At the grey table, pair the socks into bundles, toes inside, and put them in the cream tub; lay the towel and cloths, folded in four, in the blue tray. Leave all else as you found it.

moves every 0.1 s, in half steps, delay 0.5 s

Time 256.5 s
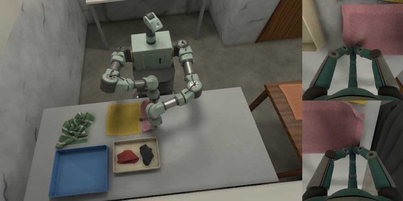C562 R484791405501600500542500591003t500490647i508504648m492505648e425699386 L487791356500600500443500582004t500512646i508496647m490496647e548727390

R505442507 L512440501
R506440505 L512440501
R506438505 L512436501
R506434505 L512434501
R505436507 L512434501e501468508
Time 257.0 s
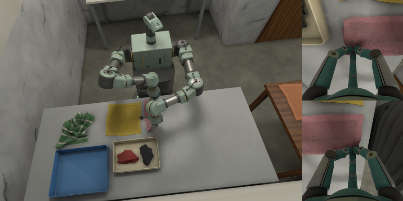C562 R485782405500600500542500591003t500490647i508504648m492505648e424693390 L488782356500600500443500582004t500512646i508496647m490496647e550721391

R503452505 L509450502
R502472504
hold
hold
hold
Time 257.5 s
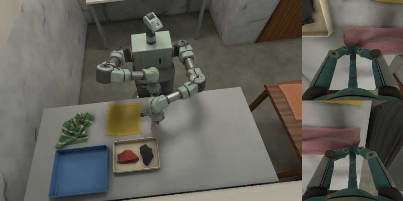C562 R486771406501600500542500591003t500489647i508504648m492505648e422686394 L491771356500600500443500582004t500512646i508496647m490496647e551713393

L500498503
hold
hold
hold
hold
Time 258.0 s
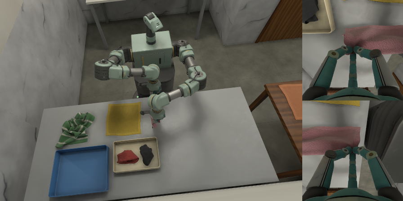C562 R486766406501600500542500591003t500489647i508504648m492505648e421684395 L491766356500600500443500582004t500512646i508496647m490496647e551711393

hold
hold
hold
R480506502499500504500 L480506499500498503500
R460516499499500507500 L458516498499500507500
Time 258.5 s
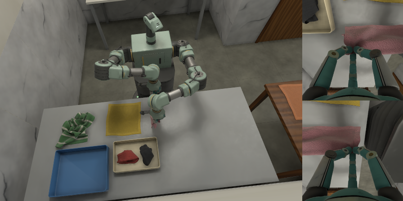C562 R486766406501600500542500591003t500490647i508504648m492505648e421684395 L491766356500600500443500582004t500512646i508496647m490496647e551711393

R446524498500500510500 L444524497500500510500
R444528497500500510500 L444526497500500510500
R454528500500500510500 L456528498500500510500
R467528500499500512500 L470528499499500512500
R483526502499500514500 L484528500497500513500
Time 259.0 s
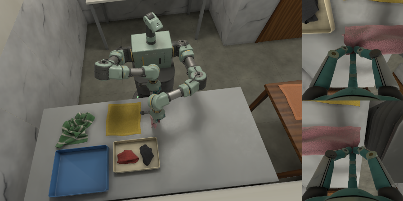C562 R485767406500600499542501591003t500489647i508504648m492505648e420684395 L490767356500600500442500582004t500512646i508496647m490496647e550713393

R495528503499500517500 L496526502496500518500
R502528504498500519500 L503528502496500518500
R508528503498500519500 L509528502498500519500
R508528503498500519500 L509528502498500519500
R510528503498500519500 L510528503498500519500
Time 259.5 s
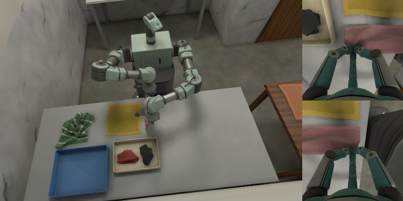C562 R476772405493600499542504591003t500489647i508504648m492505648e418686394 L481772355493600500443496582004t500512646i508496647m490496647e546719391

R512528504498500519500 L512528504498500519500
R516530505498502519500 L515528504498500519500
R521530506498500516500 L520530503498500519500
R526530505498500516500 L525530504498500516500
R529532505498500516500 L529530505498500516500
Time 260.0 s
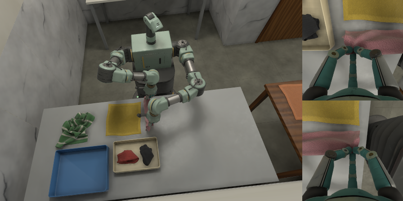C562 R476779405480598498540510591003t500489647i507504648m492504648e428687393 L481779355480598498444490582004t500512646i508497647m490496647e554727391

R532532505498500516500 L532530505498500516500
R533530506498500516500 L535530504499500517500
R533528506499500514500 L535530504499500517500
R533528506499500514500 L533528506499500514500
R533528506499500514500 L532526505499500514500
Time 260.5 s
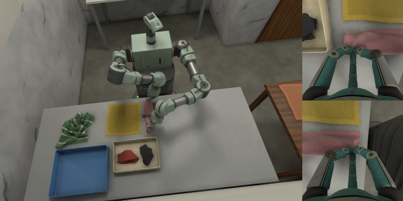C562 R479784405469595497539516591003t500489647i507504648m492504647e442691392 L484784356469595497445485582004t500512646i508497647m491496647e564736393

R531526506497500513500 L532524505497500513500
R531524506499500512500 L532524505499500512500
R531524506499500512500 L532524505499500512500
R532522505499500512500 L532522505499500512500
R531522506499500512500e552538508 L531522506499500514500
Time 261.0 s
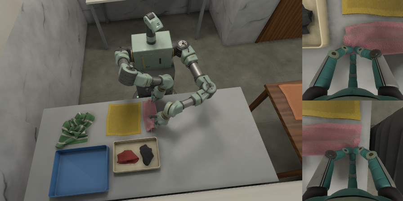C562 R486790406459591496537520590002t500490647i507505648m492504647e457696392 L491790356459591496447479582004t500512646i508497647m491496647e574744397

R531520506499500512500e546540506 L532520505499500512500
R529516505500500510500e539542503 L530518504500500510500
R529514505499500507500e533540503 L528514504499500507500e523530523
R526512505498500506500e529538502 L525512504499500507500e522526520
R526512505499500504500e526536503 L525512504m532517472
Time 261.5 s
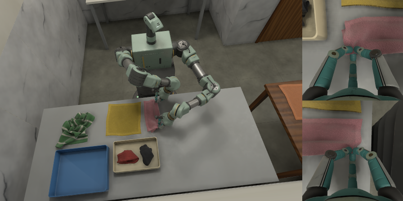C562 R492795406451587495536525590002t500490647i506505647m492504647e469701395 L497795357452587496449476583004t500512646i508497647m491496647e582751402

R523512506499500504500e528536504 L525510504499500504500
R523510506499500504500e525532504 L525510504499500504500
R523508506499500504500e523534503 L525508504499500504500
R522508505499500504500e519534502 L522506505499500504500
R515504504e514528501 L516502502
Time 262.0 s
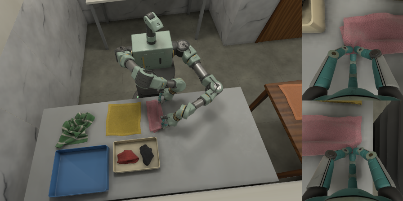C562 R499799407446584495534527590002t500490647i506505647m492504647e475709395 L503799357446584495451473583004t500512646i508497647m491496647e588756406

hold
hold
L499498502
hold
hold
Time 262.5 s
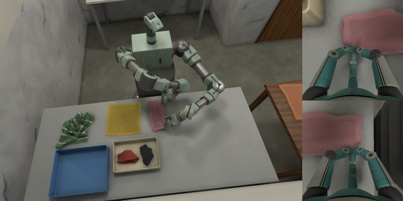C562 R503801407443582495533529590002t500490647i506505647m492504647e479715396 L508801358444582495451472583004t500512646i508497647m491496647e591758410

Rt500524485i472482474m529484475 Lt500477485i470515475m529515476
R499498502t500509493i488491488m513493489e498510496 Lt500491493i486506488m514506489
Rt500491499i509503498m493505498e497510495 Lt500508499i507495498m494495498
Rt500485500i517508500m486509500 Lt500514500i514490500m487491500
Rt500484501i520509501m484510501 Lt500515502i516489501m486490501
Rt500490501i513507501
Rt500497500i505502500m495503500 Lt500502501i505497501m496497501
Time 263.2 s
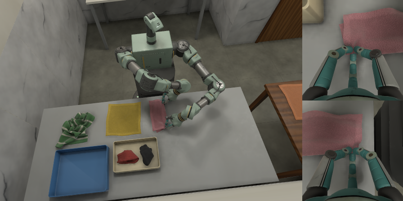C562 R504801408443582494533529590002t500489646i506505647m492504647e480715396 L509801358443582495452472583005t500512646i508497647m490496646e592758410

Lt500499500i500500501m496497502
R499498502t500502500i498499500m502499500 L499498502i499501500
R499496502t500508497i490495496m510494496e498510496
Rt500509496i488494495m512493495e497512495 L499496502m495497502
R499494502t500507498i491495497m509495497
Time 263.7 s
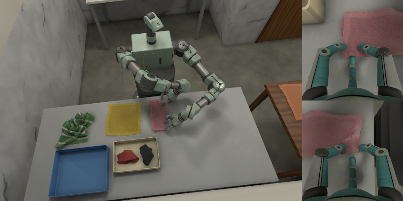C562 R504801408443582495533529590037t500473646i523513646m477513646e479716395 L509801358443582495452472583036t500527647i524486647m480488645e592758410

R499494502t500502500i498499500m502499500 L500494503m495497502
R499494502t500492503i509505504m490506504 L500494503m495497502
R499492502t500492503 L500492503m495497502
R500492503i508504503 L500492503
R500488503501500496500 L500490503500500497500
R500484503501500488500 L502484501500500490500
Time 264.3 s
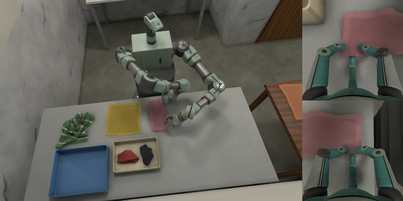C562 R504801408443582495533529590015t500482644i513508643m488507642e479717395 L509801358443582495452472583035t500526647i523487647m479488646e592758410

R502476501502500481500 L502476501502500481500
R503468502503500477500 L502466501501500476500m501501499
R504460501501500476500 L503458502503500474500m503502499
R508450503503500474500 L508450503503500474500
R510442503503500474500 L510442503503500474500
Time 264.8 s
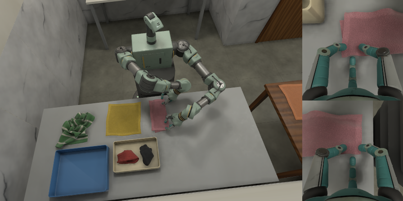C562 R504800408445583495533528590035t500474646i522513646m478513646e478716394 L510800358444583495451472583038t500526647i523487646m475485648e592756410

R512434504503500474500 L513434503503498474500
R513430503503500474500 L513428503503498474500
R515426504501500476500 L515424504503500474500
R512436504502500478500 L512434504502500478500
R508458503 L508456503
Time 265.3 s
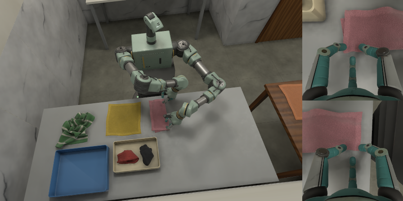C562 R506792408459591496537521590035t500474647i522513646m478513646e469711391 L511792358459591497447479582037t500526647i523487646m477487647e589745405

hold
hold
R499496502
hold
hold
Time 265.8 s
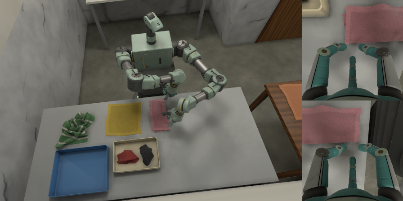C562 R509780408473596497540514591035t500474647i522513646m478513646e461705390 L514780358473596497444486582036t500526647i523487646m477487647e585732403

hold
hold
R496498502 L494498501
hold
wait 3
R487512500501500493500 L489512501499500492500
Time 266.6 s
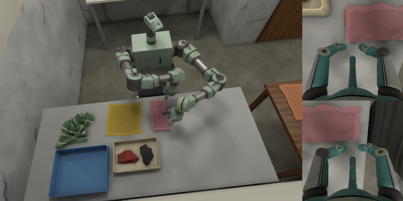C562 R510779408474597498540513591035t500474647i522513646m478513646e460704390 L515779358474597498444487582036t500526647i523487646m477487647e585731402

R476528499501500486500 L479528501500500484500
R467540497502500478500 L472540500502500478500
R464544497501500476500 L470544499503500477500
R467544497501500476500 L473542499501500476500
R473542499501500476500 L477542500501500476500
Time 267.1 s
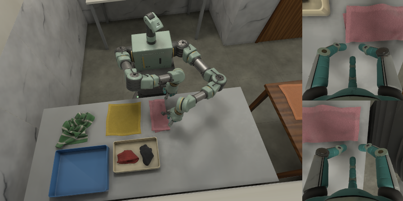C562 R509780408476597498540512591035t500474647i522513646m478513646e460705389 L514780358476597498444488582036t500526647i523487646m477487647e584731402

R477540500501500476500 L482538501501500476500
R482538501503500477500 L485538503503500477500
R486536502 L489534501501500483500
R492534501 L492532501
R496532502501500496500 L496530502
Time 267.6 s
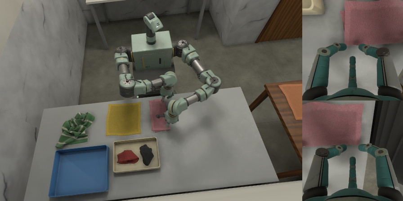C562 R504788407489599499541506591035t500474647i522513646m478513646e447713383 L509788358489599499443495582036t500526647i523487646m477487647e574730397

R499530502 L498530503
R499528502 L498528503
R496526502 L498526503
R496526502 L498524503e497526498
R498522503 L499522502e497524498
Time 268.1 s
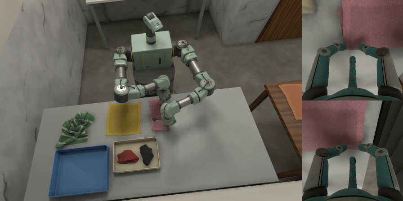C562 R502796407500600500542500591035t500474647i522513646m478513646e440721380 L508796358500600500442500582036t500526647i523487646m477487647e568731394

R499516502 L499514502e497518498
Le496510499
hold
hold
hold
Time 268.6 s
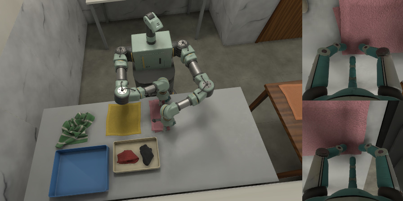C562 R501802407500600500542500591035t500474647i522513646m478513646e440725380 L507802358500600500442500582036t500526647i523487646m477487647e567735394

hold
Rt500499500i501501500 Li500499501
hold
R502498501
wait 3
Rt500503500i497499500m502498500 Lt500496500i496502500m505503500
Rt500504500i496498500m503498500 Lt500495500i495502500
Rt500504500 Lt500495500i495503500m505503500
R499500502t500505500i496498500m503498500 Lt500495500i495503500m506503500
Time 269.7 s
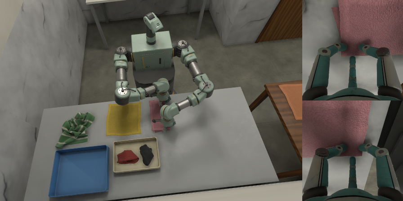C562 R502803407500600500542500591036t500474646i523513646m478513646e440726380 L507802358500600500442500582036t500526647i522487647m477487647e567736394

Rt500505500i496498500m503498500 Lt500494500i495503500m505503500
Rt500505500i496498500m503498500 Lt500494500i495503500m506503500
Rt500505500i496497500m503498501 L499500502t500493499i495503499m506503499
R499498502t500506499i496497500m503498500 Lt500492499i495503500m506503499
Rt500506499i496497500m504498500 Lt500493499i495503500m505503499
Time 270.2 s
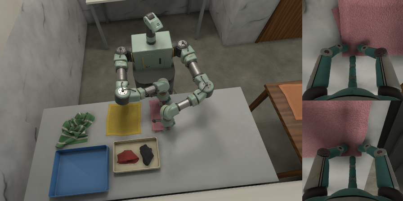C562 R502803407500600500542500591029t500478647i519511646m481511646e440726380 L507802358500600500442500582025t500522647i517490647m482490647e567736394

Rt500507499i495497500m505498500 Lt500494500m505503500
Ri495497500 Lt500493499i494503499m505503499
Rt500505500i495497500m505498500 Lt500493499i494504499m506503499
Rt500506499i494496499m505497499 Lt500496498i497502498m504502498
R499500502t500506499i494496499m506497499 Lt500487493i484509490m517509490
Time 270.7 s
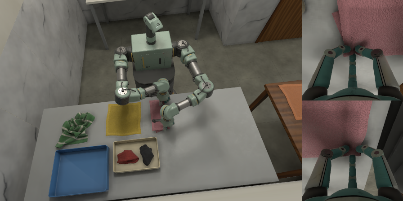C562 R502803407500600500542500591018t500483647i514509647m485508647e440726380 L507802358500600500442500582011t500514647i512493647m489494647e567736394

Rt500502499i493496499 Lt500477486i473516479m528516479
Ri497498498m506497499 Lt500471481i465519471m535520470
Rm507497499
Rm507497499
Rt500508497i489494495m509496495
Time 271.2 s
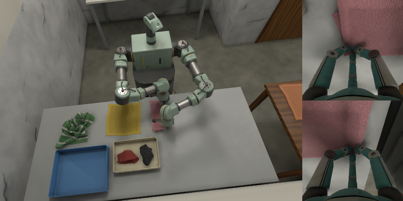C562 R502803407500600500542500591009t500488648i511507648m489506647e440726380 L507802358500600500442500582007t500511648i511495648m490495648e567736394

Rt500518490i477487485m521489484
Rt500526484i467481474m531484473
Rt500528482i466480470m533482470
hold
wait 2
R499500502 L500500503
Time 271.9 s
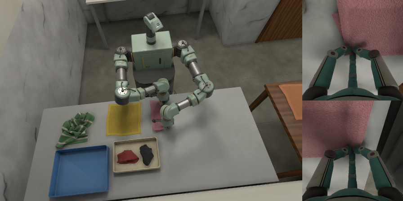C562 R502803407500600500542500591005t500489647i508505647m491504647e440726380 L507802358500600500442500582004t500510647i509496647m491495647e567736394

hold
hold
hold
R497500500 L499500502
L498500503
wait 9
R499496502499500504500 L499496502500500503500
R499490502498500506500 L499492502501500506500
R497486500498500509500 L499488502499500507500
R496482502498500509500 L498486503500500510500
R496478502500502510500 L498484503499500512500
R495476503500500510500 L496482502499500512500
R493474502500500510500 L496482502497500510500
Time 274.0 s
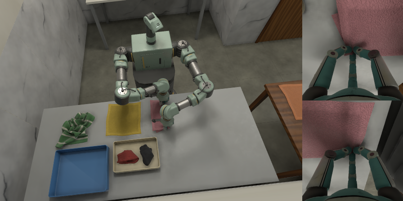C562 R501802406499600500542501591004t500489647i508505647m491504647e440725380 L507802358499600500442499582004t500510647i509495647m491495647e568736394

R493474502499500512500 L494482501498500509500
R492472501497500510500 L494482501500500510500
R492472501499500512500 L492482501500500510500
R489470501499500512500 L493482502500500513500
R487468500499500514500 L492482501498500516500
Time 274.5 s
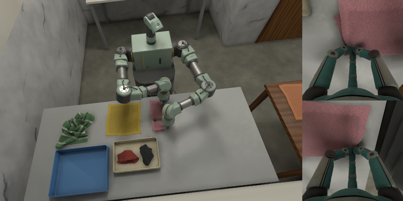C562 R501799406492600500542504591004t500489647i508505647m491504647e443721381 L507799358492600499442496582004t500510647i509496647m491495647e571737395

R484466500499500517500 L492480501496500518500
R481464498498500519500 L489480501496500518500
R476462499498500519500 L486480502498500519500
R471460498498500519500 L483482502498500519500
R468458495498500519500 L482480501498500519500i467518471
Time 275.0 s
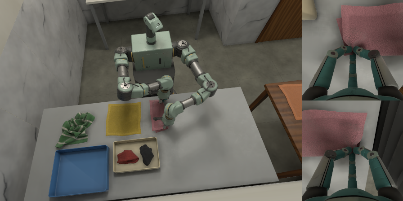C562 R499794406484599498541508591004t500489647i508505647m491504647e446716382 L505796358484599499443492582004t500510647i509496647m491495647e574738396

R465456496498500519500 L482480501499500517500
R461454495498500519500 L480480499498500519500
R458452495498500519500 L479480501498500519500
R455450492498502519500 L476480501498500519500
R452448493498502519500 L476478501498500519500
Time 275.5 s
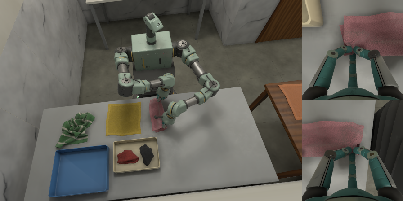C562 R493786405471596497540515591004t500489647i508505647m491504647e448708385 L502793358471596497444486582004t500510647i509496647m491496647e577740398

R451448492499500517500 L474480500498500519500
R452448493499500517500 L474480500498500516500
R464460497 L482484501499500512500
hold
R489488501499500504500
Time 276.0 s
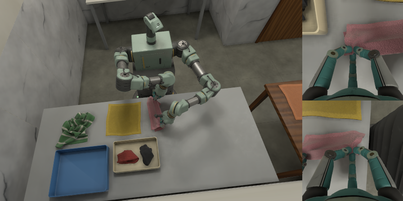C562 R486777403461592496538520590004t500489647i508505647m491504647e446699388 L498789358461592496446480582004t500510647i509496647m491496647e579743399

L497498500499500502500
hold
R499498504
hold
hold
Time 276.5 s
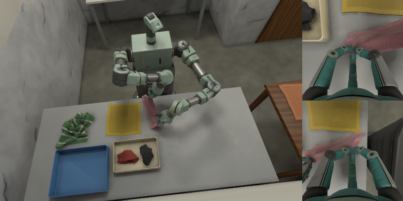C562 R480771402454589496536523590004t500489647i508505647m491503647e443693391 L495787358454589496448477582004t500510647i509496647m491496647e579745399

hold
hold
hold
hold
hold
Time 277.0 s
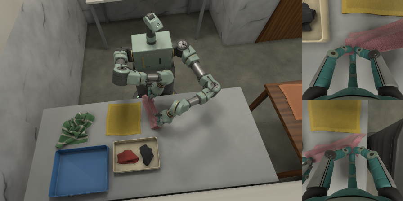C562 R479771402453588495536524590004t500489647i508505647m491503647e443692391 L494787358453588496448476582004t500510647i509496647m491496647e579745399

Rm533483472e498508493
Re496520486
Re493534479
R502504501499500504500 L506506499499500502500e499518502
R508512496500500513500 L515516497499500504500e514526511
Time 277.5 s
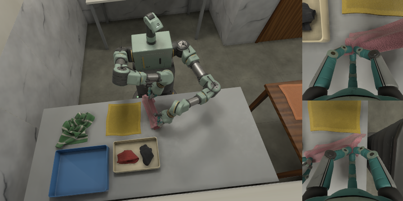C562 R479771402453588495536524590004t500489647i508505647m491503647e443692391 L494787358453588496448476582004t500510647i509496647m491496647e579745399

R516522492498500522500 L524524496498500509500e522538517
R525526491497500526500 L531528494497500513500
R529528492498500529500 L533528493499500514500
R533526493496500530500 L536528493499500514500
R533526493497500526500 L536524493497500513500
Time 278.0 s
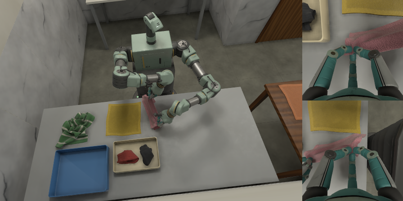C562 R480771402452587495536525590004t500489647i508505647m491503647e444696389 L495787358452588496449476582004t500510647i509496647m491496647e580747400

R535524494498500519500 L536520493
R537522496499500512500 L536516493498500506500
R539520495 L535514492499500504500
R542518498499500504500 L537512491499500504500
R547518499 L537512491499500504500
